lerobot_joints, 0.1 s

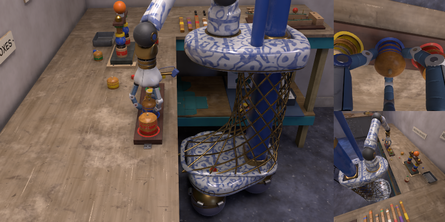R joints -61 52 -5 78 6 50 -16, 354 479 898, 0 1 -100, 34 94 1, 47, tips 0 -31 145, 28 16 146, -28 15 146. Torso joints 591. Base. Camera 252 1452 1517, 4 -83 -55, -100 -3 -2
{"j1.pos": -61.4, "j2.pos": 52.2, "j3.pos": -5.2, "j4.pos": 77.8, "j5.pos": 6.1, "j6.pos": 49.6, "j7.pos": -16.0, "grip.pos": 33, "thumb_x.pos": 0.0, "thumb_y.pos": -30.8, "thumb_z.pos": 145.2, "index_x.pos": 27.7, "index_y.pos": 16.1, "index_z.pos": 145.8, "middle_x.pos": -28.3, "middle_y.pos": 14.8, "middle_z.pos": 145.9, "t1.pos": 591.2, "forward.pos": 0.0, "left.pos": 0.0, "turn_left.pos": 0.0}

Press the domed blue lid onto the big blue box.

{"j1.pos": -61.4, "j2.pos": 52.3, "j3.pos": -5.2, "j4.pos": 77.7, "j5.pos": 6.1, "j6.pos": 49.7, "j7.pos": -16.0, "grip.pos": 35, "thumb_x.pos": 0.0, "thumb_y.pos": -32.3, "thumb_z.pos": 144.7, "index_x.pos": 28.4, "index_y.pos": 17.0, "index_z.pos": 145.7, "middle_x.pos": -28.9, "middle_y.pos": 15.7, "middle_z.pos": 145.7, "t1.pos": 591.2, "forward.pos": 0.0, "left.pos": 0.0, "turn_left.pos": 0.0}
